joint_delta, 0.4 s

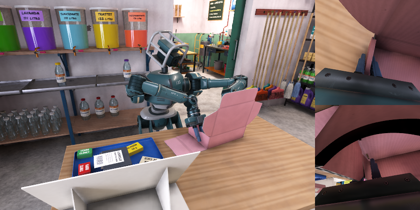R joints 115 8 -113 102 71 -65 95, 507 36 884, 61 7 -79, -11 99 0, 18. L joints 104 64 -98 120 71 -82 66, 477 285 882, 44 12 -89, 16 -99 -5, 15. Torso joints 253. Base. Camera 1210 -424 1429, -87 27 -40, 30 95 0

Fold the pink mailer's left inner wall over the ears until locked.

R499499500499497501501500 L477499490499476518508499 B500500500
